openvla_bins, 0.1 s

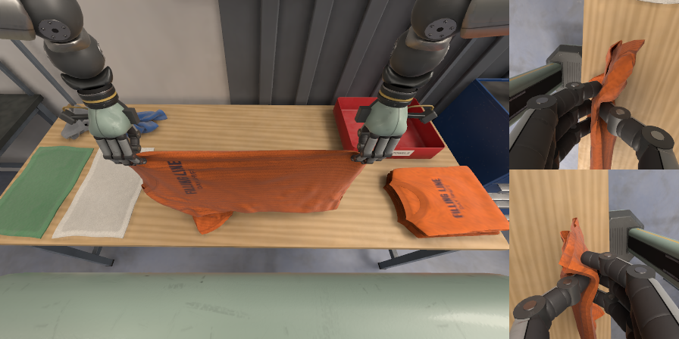R 271 -33 510, 0 70 72, 0 72 -70, 1, tips 0 -13 144, 23 -4 144, 0 6 148, -23 -1 145. L -299 -30 511, -1 71 71, 1 -71 71, 2, tips 0 13 145, 23 -1 145, 0 -7 148, -23 -3 146. Base. Head 0 57. Camera 1580, 0 -54 -84

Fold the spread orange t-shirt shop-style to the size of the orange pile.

128 127 136 128 128 128 0 128 128 128 128 128 128 128 128 128 128 128 128 127 126 137 129 128 128 0 128 128 128 128 128 128 128 128 128 128 128 128 128 128 128 128 128
